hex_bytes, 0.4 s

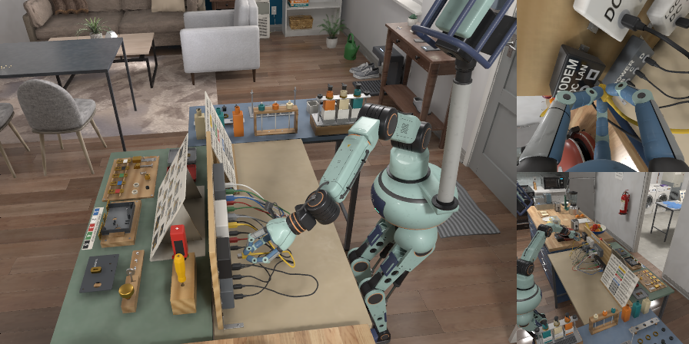R -43 896 890, -81 58 -9, 58 81 7, 8, tips 0 -8 145, 13 6 146, -12 5 146. Base. Camera 1965, -1 57 82, 100 2 0

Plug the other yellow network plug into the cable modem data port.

7FC7ED86180F7F27F7FFF80084C7D98337DB81A7CF7DC822800800800
